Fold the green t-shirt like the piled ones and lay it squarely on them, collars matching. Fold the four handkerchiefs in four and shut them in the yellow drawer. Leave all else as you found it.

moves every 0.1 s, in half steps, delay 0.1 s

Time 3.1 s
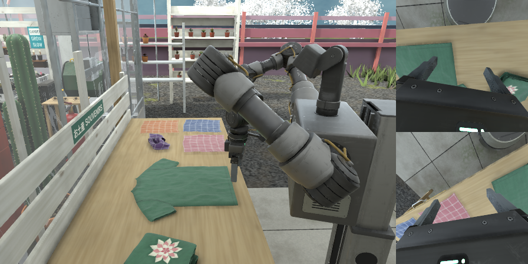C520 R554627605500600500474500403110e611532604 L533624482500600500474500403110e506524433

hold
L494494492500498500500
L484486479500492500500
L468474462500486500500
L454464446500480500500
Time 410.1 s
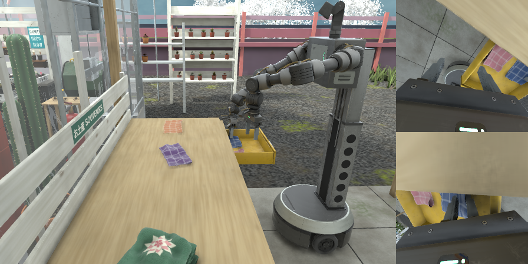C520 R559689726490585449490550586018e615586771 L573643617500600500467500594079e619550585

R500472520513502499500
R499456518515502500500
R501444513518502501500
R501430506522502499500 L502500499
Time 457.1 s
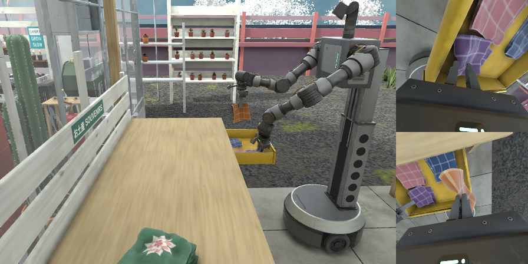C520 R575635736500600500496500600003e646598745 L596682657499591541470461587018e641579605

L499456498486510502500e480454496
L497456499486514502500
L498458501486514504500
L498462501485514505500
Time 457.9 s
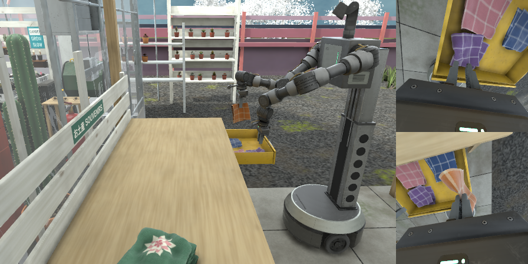C520 R575635736500600500496500600003e646598745 L595666657499598521487479597018e633563608

L498492501496504500500
hold
hold
hold
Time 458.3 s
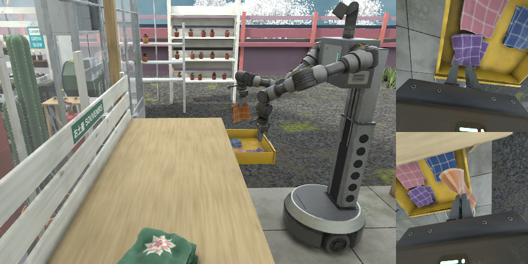C520 R575635736500600500496500600003e646598745 L595664657500598518490482598018e633562610

hold
hold
hold
hold
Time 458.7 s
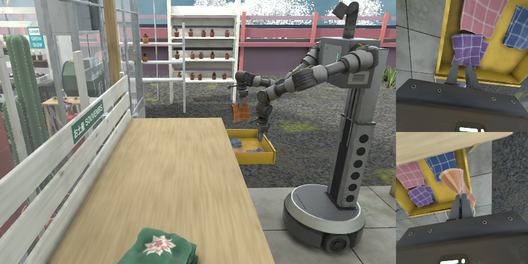C520 R575635736500600500496500600003e646598745 L595664657500598518490482598018e633562610

hold
hold
hold
hold
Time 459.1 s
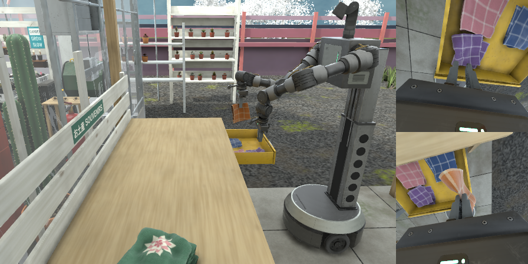C520 R575635736500600500496500600003e646598745 L595664657500598518490482598018e633562610

hold
hold
hold
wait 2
L495506509498496501497
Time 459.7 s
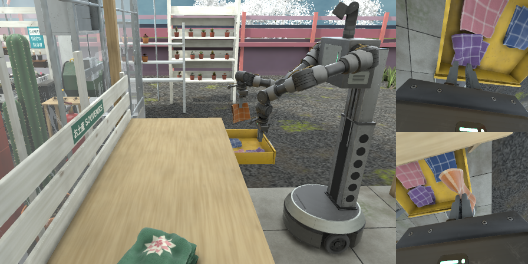C520 R575635736500600500496500600003e646598745 L595665657500598518490482598018e633562610

L491516519496494502493
L487526530494492505500
L482534534490488507497
L479538536491486509500
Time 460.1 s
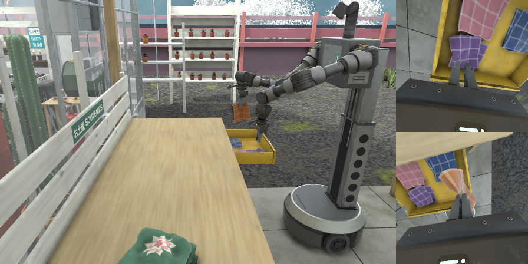C520 R575635736500600500496500600003e646598745 L593668661497599515486485598005e632566618

L479540536491486509495
L481542531489486509500
L484546527489486509500
L485548524491488509500
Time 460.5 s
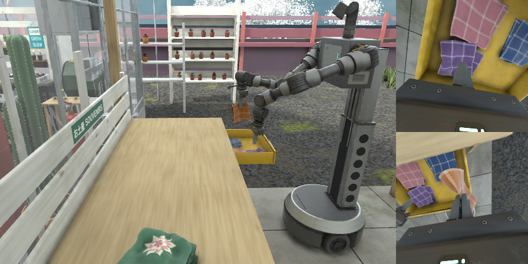C520 R575635736500600500496500600003e646598745 L588677668490599506476491597000e633573633

L487550519493490508500
L488554516495490509500
L490554511495490509500
L495546504
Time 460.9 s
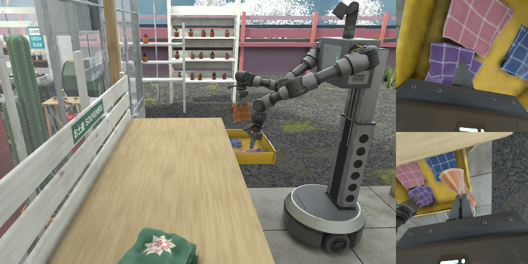C520 R575635736500600500496500600003e646598745 L586688672485599501469494595000e640583648

L497532503
Le525520541
hold
hold
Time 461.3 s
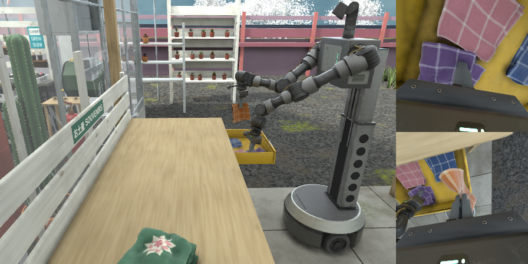C520 R575634737500600500496500600003e646598745 L585693673483599500468495595000e645588657

L499502498
hold
hold
hold
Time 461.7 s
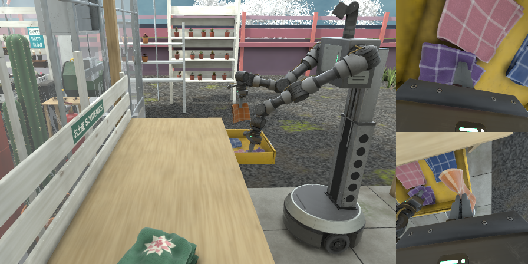C520 R575635736500600500496500600003e646598745 L585694672483599500468495595000e645588658

hold
hold
L500500500499500503500
hold
